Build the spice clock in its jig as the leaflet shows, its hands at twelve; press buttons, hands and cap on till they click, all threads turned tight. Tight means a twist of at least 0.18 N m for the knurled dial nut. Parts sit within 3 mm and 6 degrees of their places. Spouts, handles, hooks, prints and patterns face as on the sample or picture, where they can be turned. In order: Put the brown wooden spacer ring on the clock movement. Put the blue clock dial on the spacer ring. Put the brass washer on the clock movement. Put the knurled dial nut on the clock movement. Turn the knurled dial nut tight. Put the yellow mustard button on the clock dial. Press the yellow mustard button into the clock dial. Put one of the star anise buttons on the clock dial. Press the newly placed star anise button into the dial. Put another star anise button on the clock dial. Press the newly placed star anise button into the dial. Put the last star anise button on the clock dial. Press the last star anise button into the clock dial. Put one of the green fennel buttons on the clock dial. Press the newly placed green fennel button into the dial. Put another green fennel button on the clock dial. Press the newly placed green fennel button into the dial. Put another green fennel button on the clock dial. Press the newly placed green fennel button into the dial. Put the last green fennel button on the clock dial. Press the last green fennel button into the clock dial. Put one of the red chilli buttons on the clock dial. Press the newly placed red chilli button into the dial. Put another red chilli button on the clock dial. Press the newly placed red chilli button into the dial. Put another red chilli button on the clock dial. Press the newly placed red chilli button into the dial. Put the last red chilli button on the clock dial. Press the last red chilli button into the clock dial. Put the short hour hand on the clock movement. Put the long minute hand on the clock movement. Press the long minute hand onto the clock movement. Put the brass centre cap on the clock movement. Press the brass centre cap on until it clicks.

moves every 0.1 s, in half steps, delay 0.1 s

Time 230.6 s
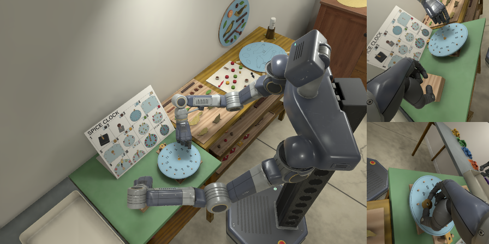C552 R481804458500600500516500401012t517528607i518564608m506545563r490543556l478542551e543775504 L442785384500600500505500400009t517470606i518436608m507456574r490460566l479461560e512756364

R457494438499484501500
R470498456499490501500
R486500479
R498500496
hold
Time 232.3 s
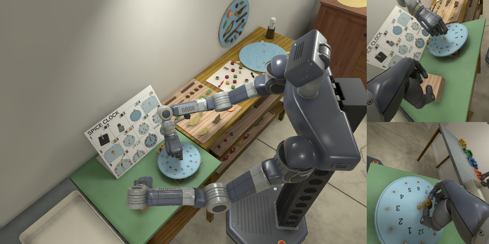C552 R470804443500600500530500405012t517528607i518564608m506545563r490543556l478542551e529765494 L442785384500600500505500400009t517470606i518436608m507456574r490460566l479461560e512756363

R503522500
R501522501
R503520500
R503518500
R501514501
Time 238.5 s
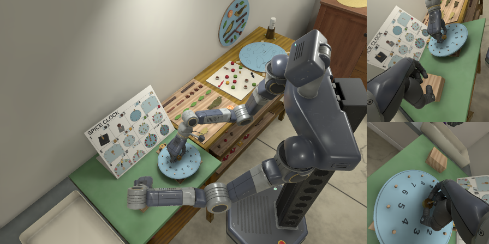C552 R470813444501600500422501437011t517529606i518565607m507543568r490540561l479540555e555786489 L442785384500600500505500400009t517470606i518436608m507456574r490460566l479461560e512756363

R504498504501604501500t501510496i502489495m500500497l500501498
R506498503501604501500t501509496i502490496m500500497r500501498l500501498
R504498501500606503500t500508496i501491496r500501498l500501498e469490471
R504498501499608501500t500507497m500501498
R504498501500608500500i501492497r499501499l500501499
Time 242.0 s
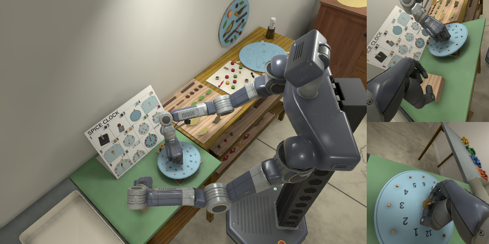C552 R470813443500600500530500405012t517527606i517565608m507544573r490540565l478539559e530768491 L442785384500600500505500400009t517470606i518436608m507456574r490460566l479461560e512756364

Rt501513494i503486493m500500497r500500497l501501497
Rm500500497r500500497
Rt501511495i502488494m500500497l500500498
Rt500509496i501490495m500500497r500500497l500500498
Rt500507497i501491496m500500497l500500498
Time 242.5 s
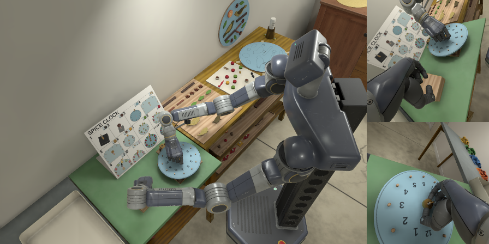C552 R470813443500600500530500405011t518528606i518565608m507544568r491540560l479540555e531768491 L442786384500600500505500400009t517470606i518436608m507456574r490460566l479461560e512756363

R503496500t500506498i501492497m500500497r499501497l500501498
Rt500505498i501493497m500500497l500501498
Rt500504498i501494498
R503498500500502500500t500503498i501495498m500501498r500501499l500501499
R501498501500536500500t500502498i501496498m500501500r500502499
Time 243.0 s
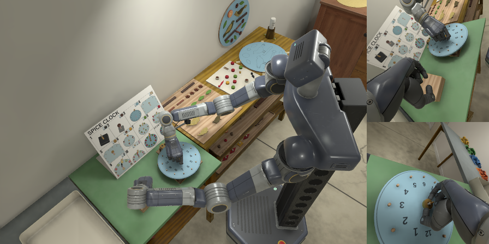C552 R470813443500600500530500405011t517528607i517565608m507544564r490541557l478541552e531768491 L442785384500600500505500400009t517470606i518436608m507456574r490460566l479461560e512756364

R502498504501582501500t500502499m500500501r500501501l500500501
R503498506501604501500m500500503
R504498504499608501500r500499502l501499502
R503498503499608501500t501503498i501495498r500500501
R503498503500608500500l501500500
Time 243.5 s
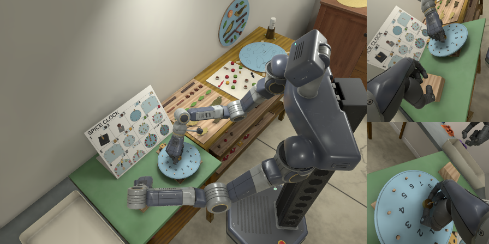C552 R470813444500600500451500413012t517528607i518565608m507545566r490542558l479541553e548782492 L442785384500600500505500400009t517470606i518436608m507456574r490460566l479461560e512756363

R503498503500608500500m500500499r500501499l500500499
R504498504501606501500i500494498
R506498503501604501500m500500498l500500499
R504498501501604501500r500500499
R504498501500604500500
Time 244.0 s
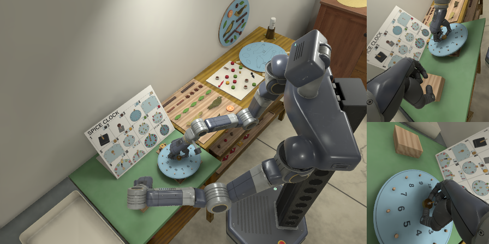C552 R471813444500600500400500494012t518528606i517565608m507545564r490543558l478541552e561789484 L442785384500600500505500400009t517470606i518436608m507456574r490460566l479461560e512756363

R504498501500606500500i501495498
R504498501501610501500t500502499m500500501
R504496501501610501500
R506496500500608500500i501496498r500500501l500500501e430452438
R504498498500608500500m500500501
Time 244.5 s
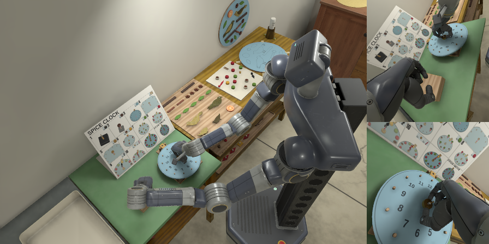C552 R471813444500600500443500582012t518528607i518565608m507545565r490542557l478541552e548783471 L442785384500600500505500400009t517470606i518436608m507456574r490460566l479461560e512756364

R503498500499610501500t500501499i500498499
R503496500499608501500t500499500i499500500m500500499r500500499l500500499
R504496498500580500500t500498500i500502500m500500499
R506498500500534500500t500497500i500503500
R503502506500478500500t500496500i500503500
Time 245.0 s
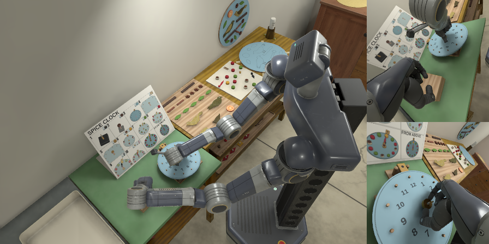C552 R472813443500600500526500596015t518526607i517567609m507545564r490542557l478541552e533766454 L442786384500600500505500400009t517470606i518436608m507456574r490460566l479461560e512756364

R502502507500428500500i500503500
R502500507500400500500t499499500m500499504r500500502l501499503
R502500504500392500500i499501499m500500506r500497504
R500500503500392500500m500500506r500498506
R500500503500392500500i500500499m500500505r500500504l501498503
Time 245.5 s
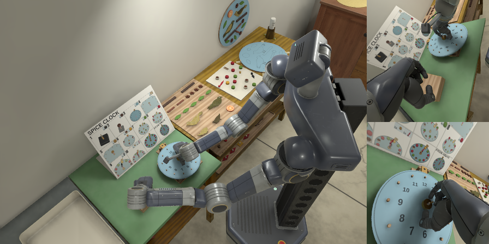C552 R471813444500600500452500588019t517523607i517570608m507544569r490540560l479540554e543779466 L442785384500600500505500400009t517470606i518436608m507456574r490460566l479461560e512756364

R500498503500392500500m500499504r500501503l501498503e558536567
R500498500500392500500r500500502
R499498501500392500500r500500502l500500502
R499500501500394500500
R499500501500396500500r500500501
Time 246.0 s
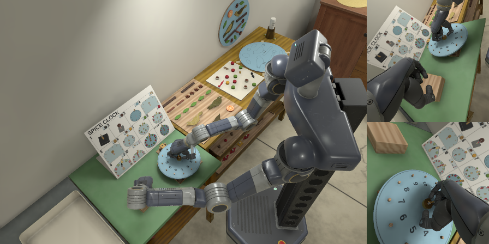C552 R471813444501600501400501504018t517523607i517570607m507543574r490541565l479538558e559788482 L442785384500600500505500400009t517470606i518436608m507456574r490460566l479461560e512756363

R499500501500398500500l500501501
R499498499499396501500
R499498499499394499500
R500500500499392499500
R501498499499390499500
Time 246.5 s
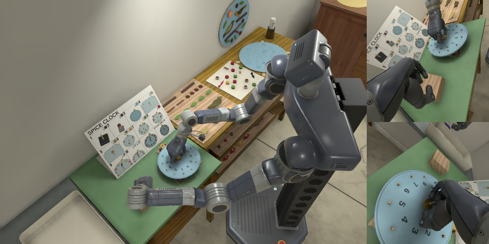C552 R470813443500600501442501419018t517523607i517570607m507543574r490540566l479539559e554785490 L442785384500600500505500400009t517470606i518436608m507456574r490460566l479461560e512756363

R501498499500390497500t500505499i500495500
R503498497500392497500
R503496497499412499500
R503494500497456500500t500499500i500499500
R503496500499508501500t500504498i501494497m500500499r500500499l500500499
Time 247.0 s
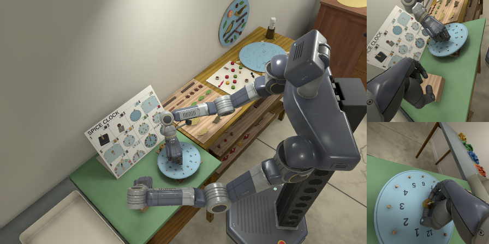C552 R470813443500600500528500404013t517527606i517566608m507543574r490540566l479539559e532769491 L442786384500600500505500400009t517470606i518436608m507456574r490460566l479461560e512756364

R503498503501562501500t501512495i502488494m500500497r500500497l500500497
R503500506501598501500t502518492i503484491l501500497
R503498506500608500500t502516493i503486493m500500497r500500497
R503498506500610500500i503485493m500500497r500500497l501501498
R504498504500610500500t502514494i502486494m500500497l500500498
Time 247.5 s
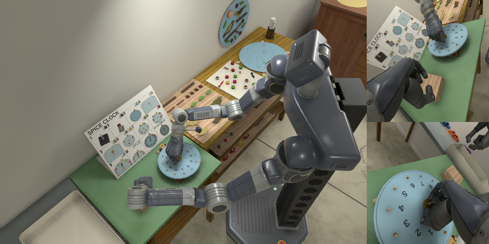C552 R470813443500600501459501409011t517528606i518565607m507543570r491540562l479539556e546780492 L442785384500600500505500400009t517470606i518436608m507456574r490460566l479461560e512756363

R504500504499608501500t502512495i502487495m500500497r499500497l500500498
R504500504501606501500t502511495i502489495m500500497l500500498
R506500503501606501500t501508496i501491496m500500497r500501497l500501498
R504500501501604501500t501507497i501492497m500500497l500501498e496502475
R504500501500604500500t501506497i501493497m500501498r500501498
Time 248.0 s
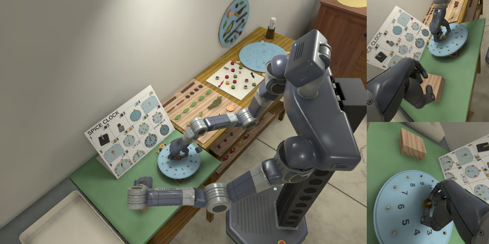C552 R471813444500600500401500486011t517528606i517565608m507543565r490541558l479540553e561789485 L442785384500600500505500400009t517470606i518436608m507456574r490460566l479461560e512756363

R504500501500608500500t501505498m500501498r499501498l500501499
R504500501501610501500m500501499l500501499
R504498501501608501500i501494498m500501499r500501499
R503498500500608500500r500501499
R503498500500610500500t500505498
